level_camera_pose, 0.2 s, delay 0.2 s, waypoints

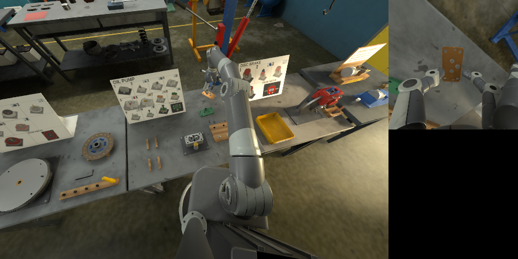R 124 740 797, 0 100 0, 64 0 77, 39, tips 0 -32 176, 30 124 157, 0 30 178, -30 125 157. Base. Head 8 60. Camera 791, 0 87 50, 100 0 0
R531685449500600500564500577039t500500500i500500500m500500500r500500500 B500500500 E500500

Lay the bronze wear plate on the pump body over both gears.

R531690449500600500565500576040t500499500i500499500
